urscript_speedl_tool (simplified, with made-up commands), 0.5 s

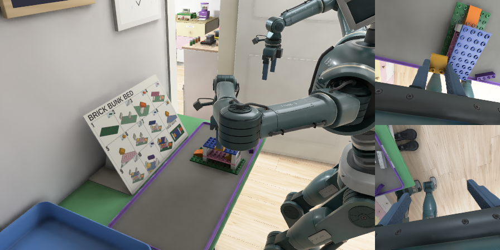R 362 445 1265, 0 100 0, 50 0 86, 110. L 110 540 839, 0 100 0, 42 1 91, 30. Base. Camera 675, 0 49 87, 100 1 0

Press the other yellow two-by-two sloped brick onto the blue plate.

right: speedl(in_tool([0.000, 0.000, 0.000, 0.00, 0.00, 0.00]), a=5)
right: rq_move(0)
left: speedl(in_tool([-0.033, 0.106, 0.030, -0.02, -0.01, 0.06]), a=5)
left: rq_move(208)
set_base([0.000, 0.000, 0.000])
